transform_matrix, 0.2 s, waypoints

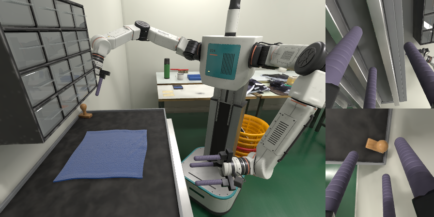R 770 -398 1090, 50 12 -86, 84 19 51, 71. L 696 196 910, 72 -70 0, 0 0 100, 81. Camera 1112 405 1370, -68 -60 -43, -66 75 0
right matrix: -0.221 0.838 0.500 0.770 0.975 0.188 0.116 -0.398 0.003 0.513 -0.859 1.090; gripper: 0.071
left matrix: 0.699 -0.001 0.715 0.696 0.715 0.001 -0.699 0.196 0.000 1.000 0.002 0.910; gripper: 0.081

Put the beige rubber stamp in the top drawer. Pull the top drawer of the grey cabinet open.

right matrix: -0.221 0.838 0.499 0.781 0.975 0.188 0.116 -0.398 0.003 0.513 -0.859 1.072; gripper: 0.061
left matrix: 0.699 -0.002 0.715 0.706 0.715 0.001 -0.699 0.185 0.000 1.000 0.002 0.910
